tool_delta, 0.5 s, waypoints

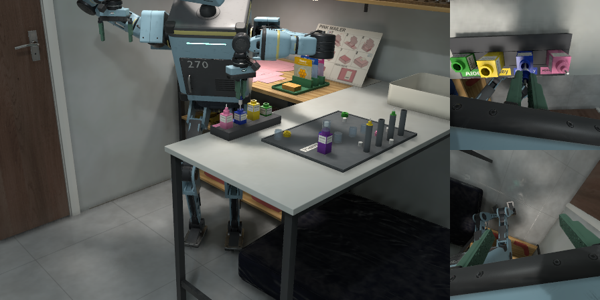R -449 398 2093, 0 100 0, -99 0 16, 110. L 63 586 1904, 0 100 0, -89 0 -45, 11. Base. Camera 736, 0 40 92, 100 0 0

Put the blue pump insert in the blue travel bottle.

R500500500500500500500 L500500541500500499497 B500500500
